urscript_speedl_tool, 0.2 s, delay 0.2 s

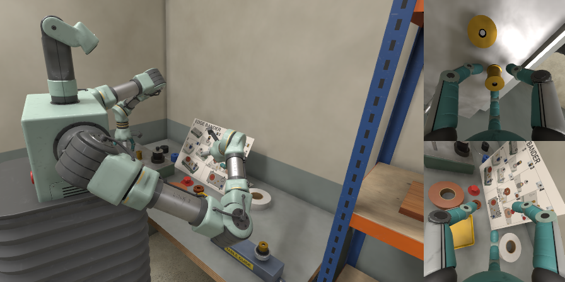R 40 444 968, -19 57 80, 97 0 24, 72, tips 0 -44 147, 38 22 147, -38 22 147. L -434 590 1254, 1 100 -2, 39 -2 -92, 48, tips 0 32 147, 28 -16 147, -28 -15 146. Base. Camera 1486, 2 36 93, 100 -5 0

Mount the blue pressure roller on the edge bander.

speedl(in_tool([0.000, 0.000, 0.000, 0.00, 0.00, 0.00]), a=5) # right
rq_move(126) # right
set_thumb([0.000, 0.000, 0.000]) # right
set_index([0.000, 0.000, 0.000]) # right
set_middle([0.000, 0.000, 0.000]) # right
speedl(in_tool([0.002, 0.003, -0.108, 0.00, 0.00, 0.00]), a=5) # left
rq_move(168) # left
set_thumb([0.000, -0.006, 0.000]) # left
set_index([0.000, 0.000, 0.000]) # left
set_middle([0.000, 0.000, 0.000]) # left
set_base([0.000, 0.000, 0.00])
